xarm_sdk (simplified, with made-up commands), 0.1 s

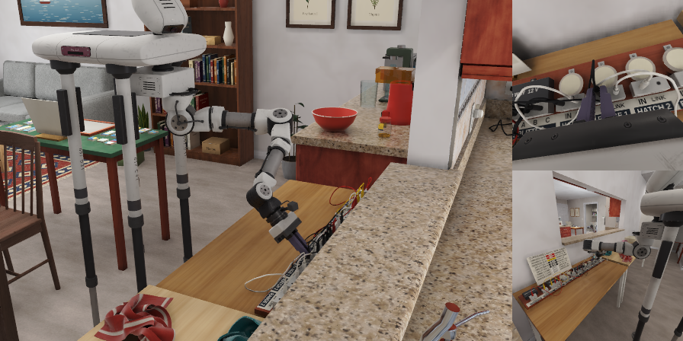R 813 -197 805, 71 0 -71, -1 -100 -1, 11. Base. Camera 1321 -1523 1564, -43 84 -33, 89 45 -1
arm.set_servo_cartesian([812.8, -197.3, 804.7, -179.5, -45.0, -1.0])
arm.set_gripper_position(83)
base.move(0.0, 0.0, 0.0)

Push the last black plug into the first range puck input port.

arm.set_servo_cartesian([811.8, -196.7, 800.1, -180.1, -45.3, -0.6])
arm.set_gripper_position(2)
